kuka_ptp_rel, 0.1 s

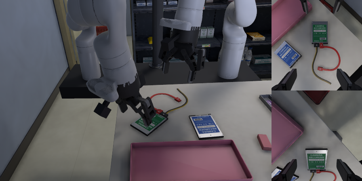R joints 52 57 65 79 -58 90 -25, 522 -78 68, -20 16 -97, -65 -76 0, 85. L joints 75 22 47 113 -26 43 27, 394 49 125, 16 -14 -98, -65 -76 0, 85. Camera 983 -32 437, -84 -7 -53, -6 100 -5

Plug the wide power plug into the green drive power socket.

R: PTP_REL {A1 -0.64, A2 -0.69, A3 0.43, A4 -1.39, A5 0.58, A6 1.29, A7 -0.42}
